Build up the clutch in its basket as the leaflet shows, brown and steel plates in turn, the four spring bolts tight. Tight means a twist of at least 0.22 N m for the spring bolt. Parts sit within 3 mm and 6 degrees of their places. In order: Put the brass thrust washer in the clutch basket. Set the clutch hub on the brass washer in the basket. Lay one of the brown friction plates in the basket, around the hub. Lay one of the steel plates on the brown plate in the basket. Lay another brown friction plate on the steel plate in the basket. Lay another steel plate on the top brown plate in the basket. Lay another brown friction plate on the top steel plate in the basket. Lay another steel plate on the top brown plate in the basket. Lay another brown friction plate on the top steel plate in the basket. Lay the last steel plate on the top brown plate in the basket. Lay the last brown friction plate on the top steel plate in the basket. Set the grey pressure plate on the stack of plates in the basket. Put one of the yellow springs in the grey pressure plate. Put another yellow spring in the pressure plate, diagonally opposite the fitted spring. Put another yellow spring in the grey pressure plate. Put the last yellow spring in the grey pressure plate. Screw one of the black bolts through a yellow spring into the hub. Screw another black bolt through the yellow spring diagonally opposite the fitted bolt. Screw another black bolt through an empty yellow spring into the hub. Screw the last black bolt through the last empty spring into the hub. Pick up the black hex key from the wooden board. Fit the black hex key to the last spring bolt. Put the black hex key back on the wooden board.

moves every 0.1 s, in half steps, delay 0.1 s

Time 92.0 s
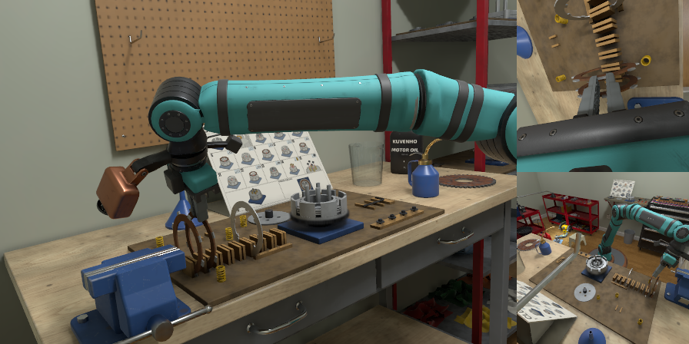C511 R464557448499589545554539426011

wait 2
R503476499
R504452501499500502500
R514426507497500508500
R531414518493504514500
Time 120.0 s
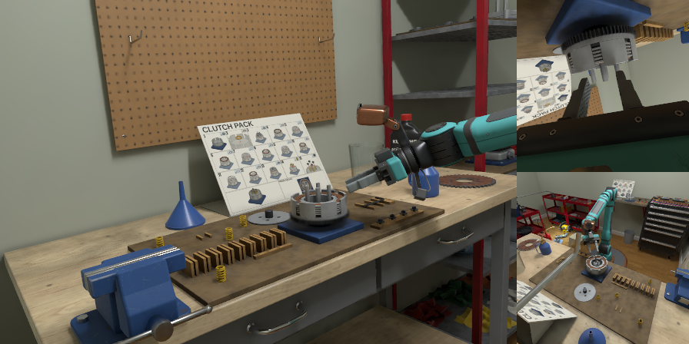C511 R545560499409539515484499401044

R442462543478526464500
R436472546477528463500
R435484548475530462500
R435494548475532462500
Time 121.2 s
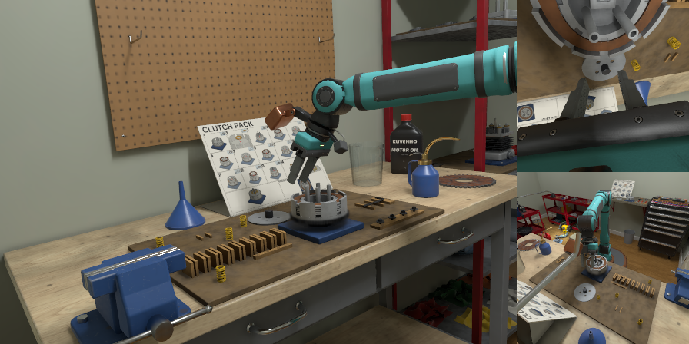C511 R515560521461590518435487425044

R437550540475528462500
R438550538477528463500
R442546536478526464500
R454538529481522471500
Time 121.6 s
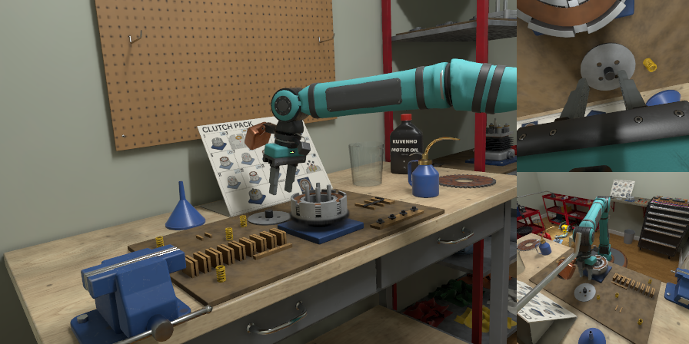C511 R505569528484598509422493438044

R466528523486516478500
R482514512492510487500
hold
R499498502
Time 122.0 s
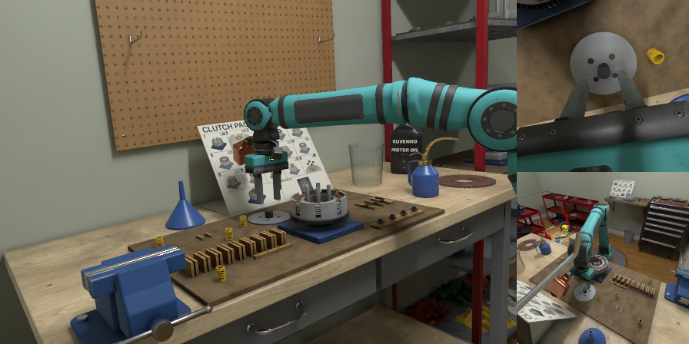C511 R498575533499600501415499447044

hold
hold
hold
hold
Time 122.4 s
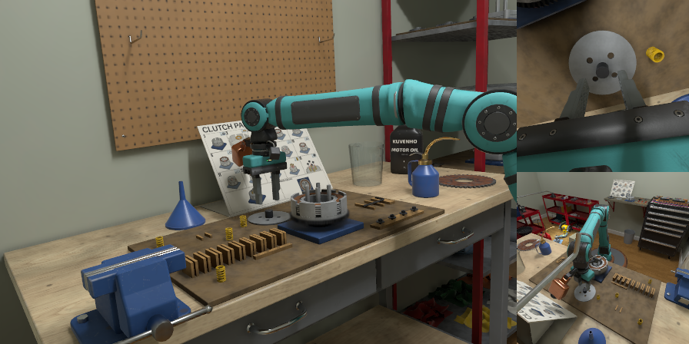C511 R497575533500600500415500448044

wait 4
R504496501
hold
hold
R504516501
R506536499
R504548498
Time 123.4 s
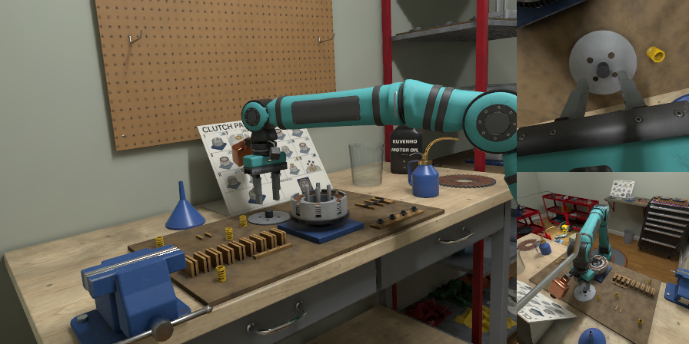C511 R497576533500600500415500448044

R503548499
R503534499
R503520499
R503508499
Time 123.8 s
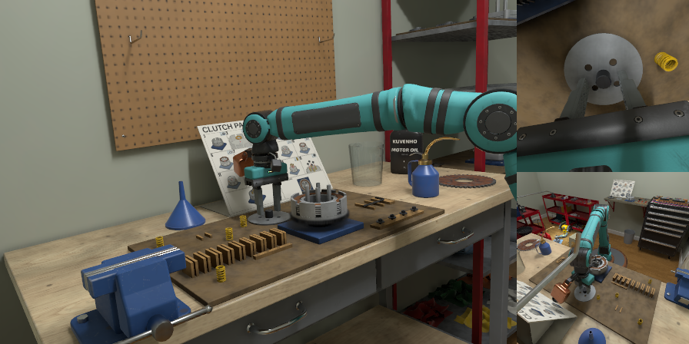C511 R498583533500600500415500448044

hold
hold
R503498499500500500460
R503496499500500500460
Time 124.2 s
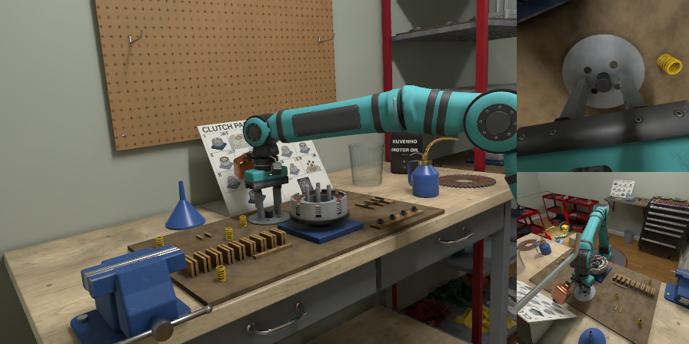C511 R498585533500600500415500448044

R503496499500500500462
hold
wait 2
R503476499
R503452499
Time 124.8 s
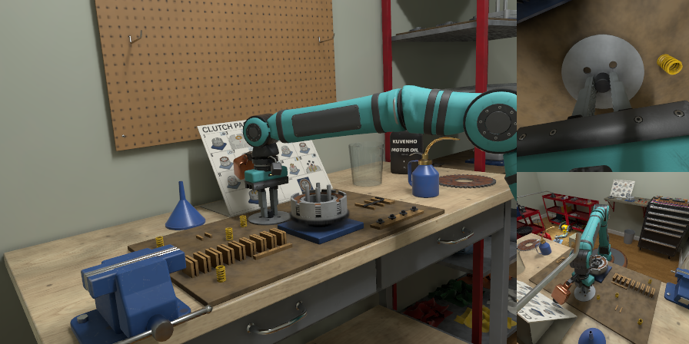C511 R498585533500600500415500448021

R509418494
R519394486
R533382472500498500500
R545380458
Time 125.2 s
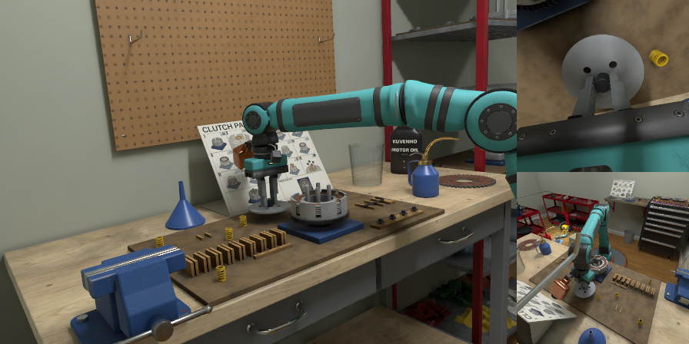C511 R498575532500600500415500448021

R560394442500496500500
R574412429500494500500
R586438418500492500500
R594462409500492500500
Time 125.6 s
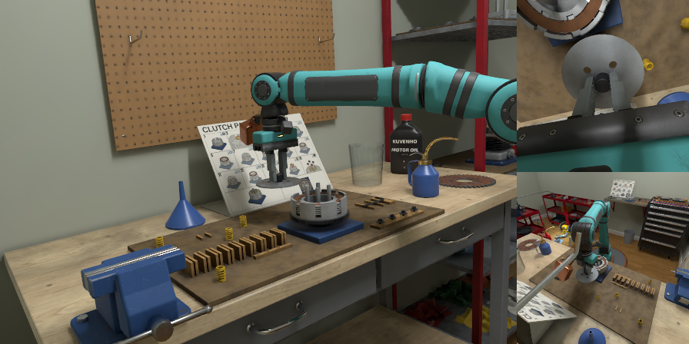C511 R507557524500600500416500446021

R595480407498492499500
R592492412498494499500
R574502429500494500500
R553508449
